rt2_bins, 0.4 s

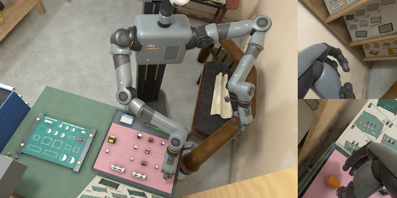R 692 -8 71, 0 0 -100, 92 -39 0, 34, tips 17 21 124, 26 72 124, 6 72 124, -13 41 67. L 511 378 183, 1 0 -100, -97 -26 -1, 11, tips 17 -28 107, 26 -65 109, 6 -44 75, -13 -40 66. Base. Camera 863 -225 1164, -48 13 -87, 11 99 8

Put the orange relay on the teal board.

0 131 134 105 128 128 128 194 128 133 128 128 125 128 128 124 128 128 128 128 128 128 128 128 128 128 226 128 128 128 128 128 128 128 128 128 128 128 128 128 128 128
